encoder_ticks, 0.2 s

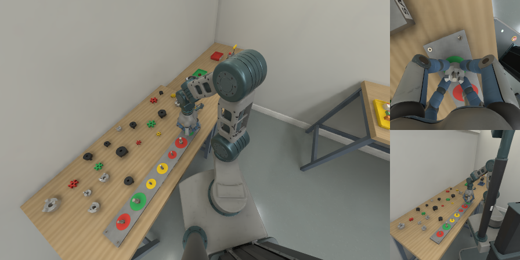R joints 13 -43 2 138 0 40 -132, 446 90 42, 0 0 -100, -95 31 0, 34, tips 0 -27 156, 26 0 156, 0 26 156, -26 0 156. Torso joints 578. Base. Head -12 56. Camera 9 148 688, 54 -12 -83, -21 -98 0
2198,1557,2074,3615,2052,2502,544,34,0,-27,156,26,0,156,0,26,156,-26,0,156,578,0,0,2048,1908,2686

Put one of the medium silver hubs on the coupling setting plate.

2198,1557,2087,3620,2052,2484,544,19,0,-17,152,10,0,150,0,10,149,-10,0,148,578,0,0,2048,1910,2684
